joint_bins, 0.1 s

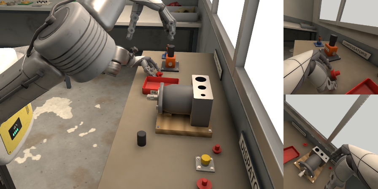R joints 119 35 -61 77 -97 102 -113, 557 71 354, 0 0 -100, 100 0 0, 104, tips 9 -10 133, 25 112 135, 7 113 135, -11 113 131. L joints 8 66 -13 125 16 -72 127, 625 464 18, 68 -30 -67, -41 -91 0, 27, tips 14 -21 134, 16 -81 135, 7 -47 80, -11 -44 71. Torso joints 569. Base. Camera 506 -654 595, 3 85 -53, 100 -4 -1

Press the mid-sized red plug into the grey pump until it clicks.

128 128 128 128 128 128 128 255 128 128 128 128 128 128 128 128 128 128 128 128 126 131 132 132 132 126 128 65 128 128 128 128 128 128 128 128 128 128 128 128 128 128 128 128
